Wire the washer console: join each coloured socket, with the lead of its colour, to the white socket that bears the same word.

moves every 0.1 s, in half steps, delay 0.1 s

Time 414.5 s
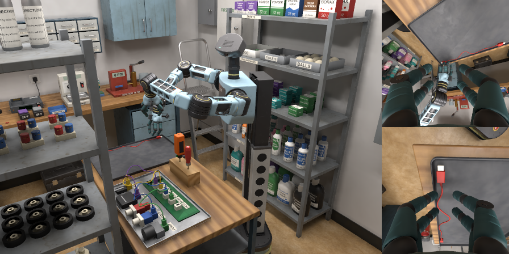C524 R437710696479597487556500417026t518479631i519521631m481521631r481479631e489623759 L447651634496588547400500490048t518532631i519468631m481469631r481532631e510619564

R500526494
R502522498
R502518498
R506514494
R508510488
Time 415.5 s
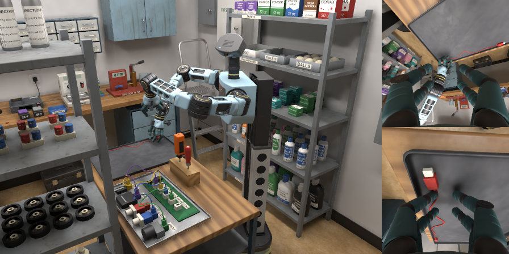C524 R438718690472594481557500418026t518479631i519521631m481521631r481479631e488629757 L447651634496588547400500490048t518532631i519468631m481469631r481532631e510619564

R514492468t500500501
R512478480500498500500
R508466498502496496500
R504458522508492490500
R500458540514488484500t500500499
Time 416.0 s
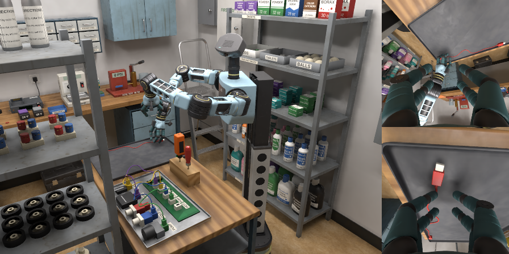C524 R441715683473594481558500419026t518479632i519521631m481521631r481479631e486628755 L447651634496588547400500490048t518532631i519468631m481469631r481532631e510619564

R498460552518484478500
R500462556518482476500
R500468548516486478500
R500476536514488484500
R502486522
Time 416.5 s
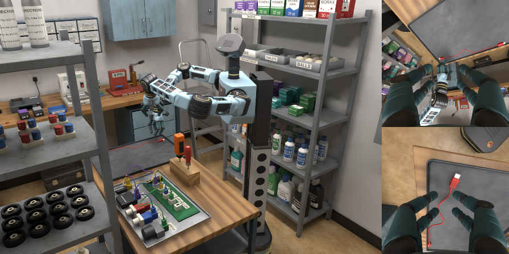C524 R441707694489599490567500426026t518479631i519521631m481521631r481479631e488624758 L447651634496588547400500490048t518532631i519468631m481469631r481532631e510619564

hold
R502498504502500498500
hold
hold
hold
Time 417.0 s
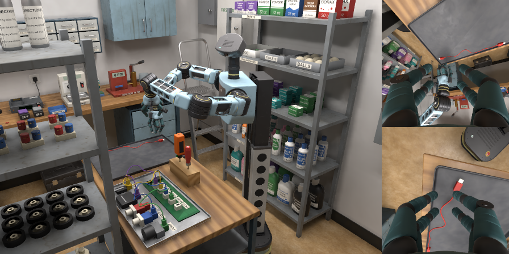C524 R441705697493600494569500428026t518479631i519521631m481521631r481479631e488624757 L447651634496588547400500490048t518532631i519468631m481469631r481532631e510619564

R504504496500506500500e496496490
R506510492500514500500
R508518486500524500500
R510524482500532500500
R512530478500538500500
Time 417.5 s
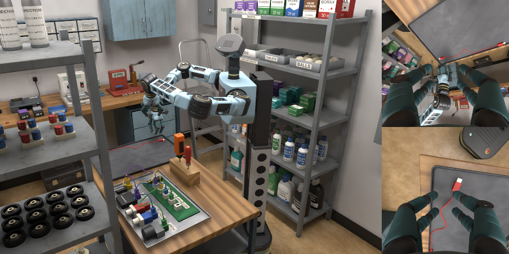C524 R441707696493600495563500423026t518479631i519521631m481521631r481479631e487623756 L447651634496588547400500490048t518532631i519468631m481469631r481532631e510619564

R512532478500538500500
R510532480500536502500
R508534482498530502500
R508534488498520500500
R506534496500510500500
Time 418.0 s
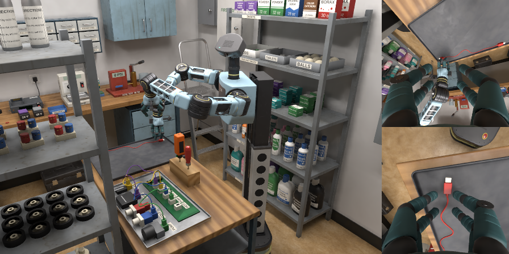C524 R443714691492600497540500408026t518479631i519521631m481521631r481479631e485626751 L447651634496588547400500490048t518532631i519468631m481469631r481532631e510619564

R504526500
R502518500
R502510500
hold
hold
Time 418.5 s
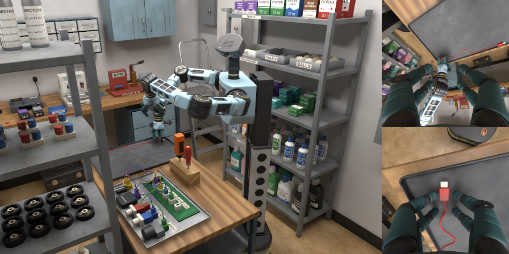C524 R444720690492600497535500406026t518479631i519520631m481521631r481479631e484628749 L447651634496588547400500490048t518532631i519468631m481469631r481532631e510619564

Rt500504501i500496501m500495500r500505500
hold
Rt500504500i500496500m500494500r500505500
Rt500506500i500494500m500494500r500505500
Rt500506500i500494500m500494500r500505500
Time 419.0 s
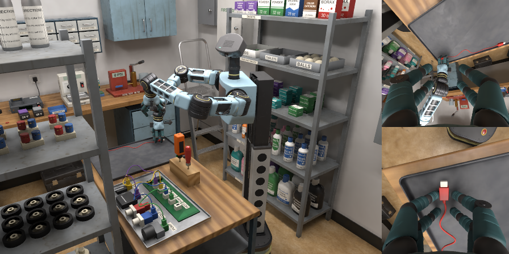C524 R444720690492600497535500406020t518482631i519518631m481516631r481484631e484628749 L447651634496588547400500490048t518532631i519468631m481469631r481532631e510619564

Rm500494500r500505500
Rt500501500i500499500m500494500r500505500
Rm500494500r500505500
Rm500494500r500505500
Rm500494500r500505500
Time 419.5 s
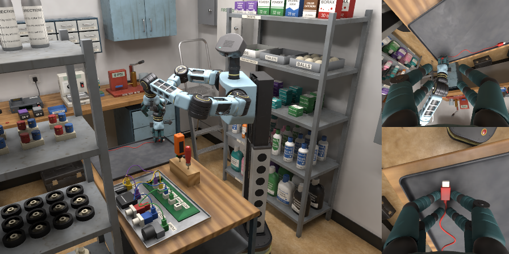C524 R444720690492600497535500406015t518485632i519516631m481508631r481491631e484628749 L447651634496588547400500490048t518532631i519468631m481469631r481532631e510619564

Rm500494500r500505500
Rm500494499r500506500
Rr500507499
Rt500503499i500496499m500493497r500506498
Rt500507497i500490496m500486493r500512494
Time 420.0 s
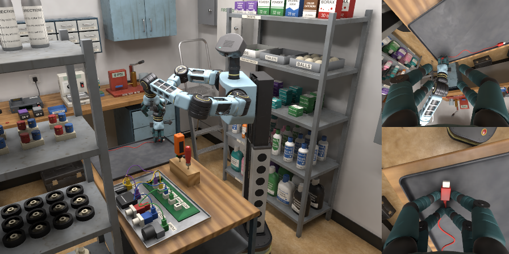C524 R444720690492600497535500406015t518485631i519516631m481506633r481493633e484628749 L447651634496588547400500490048t518532631i519468631m481469631r481532631e510619564

Rt500511496i500484494m500481490r500517491
R502502502t500512496i500482493m500479489r500519490
R502494502498498502500t500511496r500518490
R502482502498494502500
R504460500498488502500
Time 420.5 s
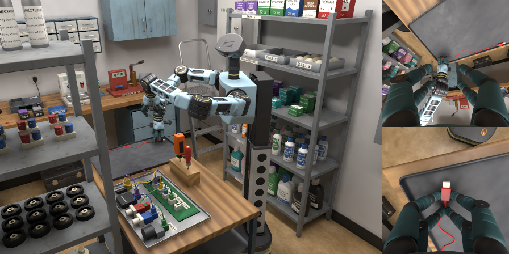C524 R444720690492600497536500407012t519487631i519514631m481505633r481494632e484628749 L447651634496588547400500490048t518532631i519468631m481469631r481532631e510619564

R506436496496482502500
R510412492494474504500 L504498500
R510394488492468506500e520454528
R512382484492464506500
R512376482490460506500
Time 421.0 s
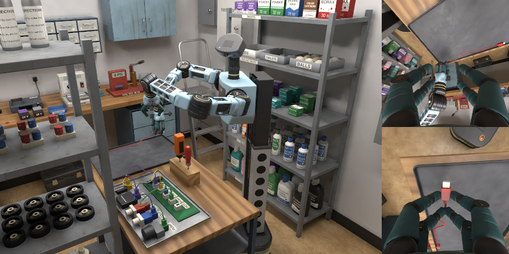C524 R445702688489599491552498415012t519487631i519514631m481505633r481494632e487622754 L447651634496588547400500490048t518532631i519468631m481469631r481532631e510619564

R514372482490458504500
R514372482490458504500
R514372482490458506500
R514372482490458506500 L504500500
R514370480490458506500 L504510500504500502500
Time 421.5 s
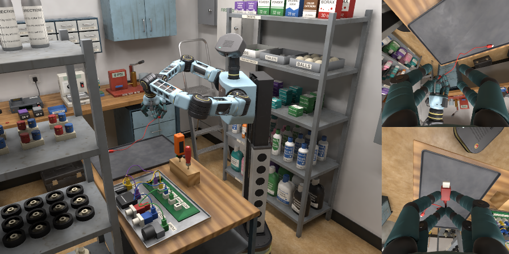C524 R447674684489597480576495436012t519487631i519514631m481505632r481494632e492613760 L447651634496588547400500490048t518532631i519468631m481469631r481532631e510619564

R512372480490458506500e510468494 L506526500508500502500
R512374480490458506500e508468488 L510550498516500502500
R510376480490458506500e504470484 L512572498524500502500
R506380480490458506500 L516590498528500502500
R502386478490458506500 L516596498530500502500
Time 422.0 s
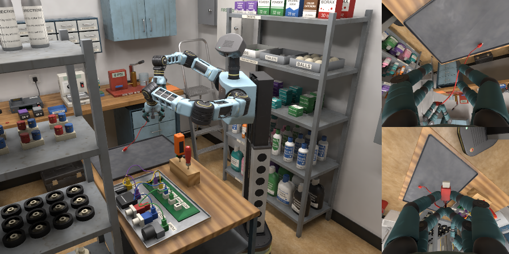C524 R450645679493595470593495464012t519487631i519514631m481504632r481494632e495606760 L449661634495583556400500490048t518532631i519468631m481469631r481532631e513624560

R496392478488458506500 L516596502530500504500
R492398478488458506500 L514588510528500504500
R490404482490458506500 L508570522520498502500
R490412484490462506500 L504554534512500500500
R494430486492470504500 L502538544506500500500
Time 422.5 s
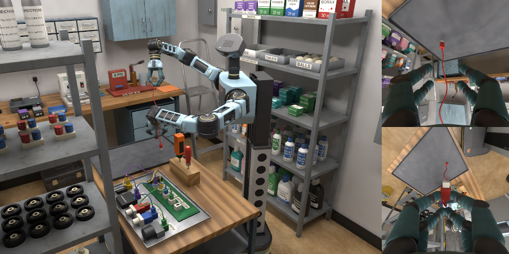C524 R448621674501592461600498497012t519487631i519514631m481504632r481494632e493601751 L451680636493570571400500490048t518532631i519468631m481469631r481532631e519637554

R496450490494478504500 L500526546
R500472496 L500516538
L500510528
R502498502 L502506516
hold
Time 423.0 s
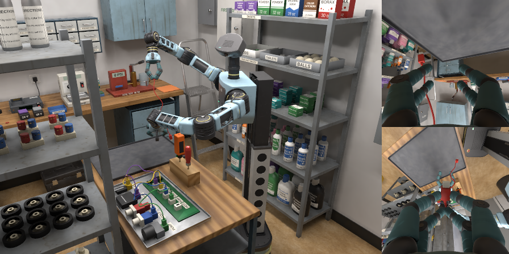C524 R447613672504591458600500510012t519487631i519514631m481504632r481494632e492598744 L450685645493568573400500490048t518532631i519468631m481469631r481532631e515641558

hold
hold
hold
hold
hold
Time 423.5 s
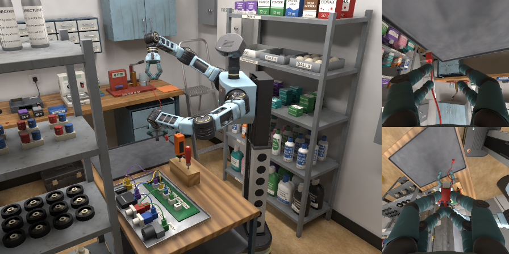C524 R447613672504591458600500510012t519487631i519514631m481504632r481494632e492599744 L450685645493568573400500490048t518532631i519468631m481469631r481532631e515641558

hold
hold
hold
hold
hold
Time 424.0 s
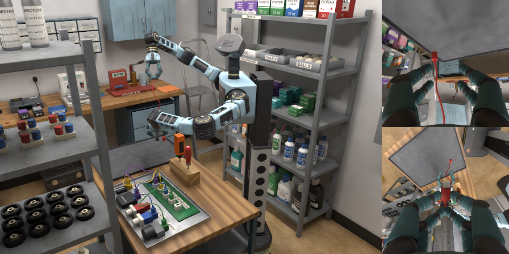C524 R447613672504591458600500510012t519487631i519514631m481504632r481494632e492599744 L450685645493568573400500490048t518532631i519468631m481469631r481532631e515641558

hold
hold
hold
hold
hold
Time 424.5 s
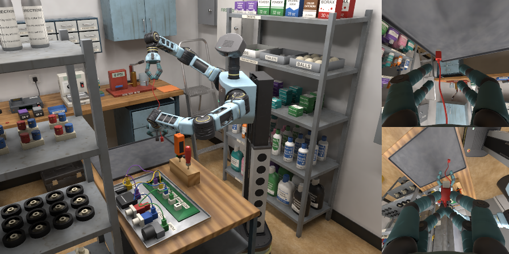C524 R447613672504591458600500510012t519487631i519514631m481504632r481494632e492599744 L450685645493568573400500490048t518532631i519468631m481469631r481532631e515641558

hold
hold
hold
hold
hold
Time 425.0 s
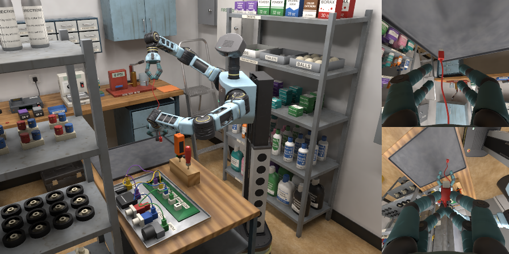C524 R447613672504591458600500510012t519487631i519514631m481504632r481494632e492599744 L450685645493568573400500490048t518532631i519468631m481469631r481532631e515641558

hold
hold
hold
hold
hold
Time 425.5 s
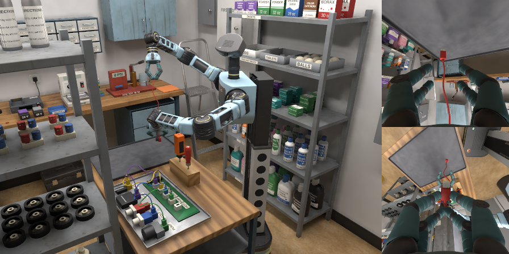C524 R447613672504591458600500510012t519487631i519514631m481504632r481494632e492599744 L450685645493568573400500490048t518532631i519468631m481469631r481532631e515641558

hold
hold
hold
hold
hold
